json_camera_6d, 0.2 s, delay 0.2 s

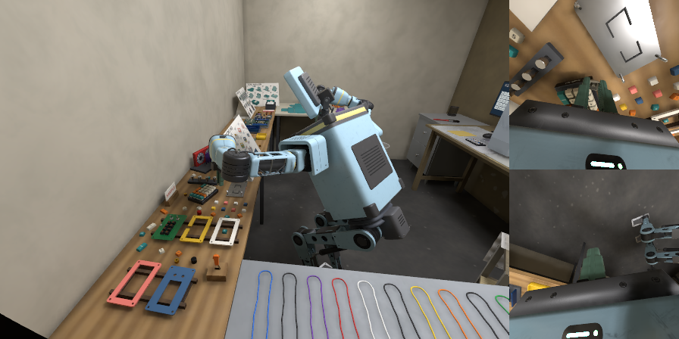R 447 -349 1646, 2 89 46, 50 39 -78, 0. L -173 65 1155, -8 91 40, 56 37 -74, 17. Base. Camera 645, -1 -89 -46
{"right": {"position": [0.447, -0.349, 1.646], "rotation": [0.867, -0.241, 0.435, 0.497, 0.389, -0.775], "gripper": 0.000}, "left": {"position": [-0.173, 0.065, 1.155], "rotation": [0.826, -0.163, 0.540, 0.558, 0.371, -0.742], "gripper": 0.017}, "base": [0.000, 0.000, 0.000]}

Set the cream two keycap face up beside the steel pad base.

{"right": {"position": [0.446, -0.349, 1.646], "rotation": [0.867, -0.242, 0.435, 0.497, 0.389, -0.775], "gripper": 0.000}, "left": {"position": [-0.171, 0.076, 1.127], "rotation": [0.992, 0.077, 0.100, 0.054, 0.459, -0.887], "gripper": 0.000}, "base": [0.000, 0.000, 0.000]}
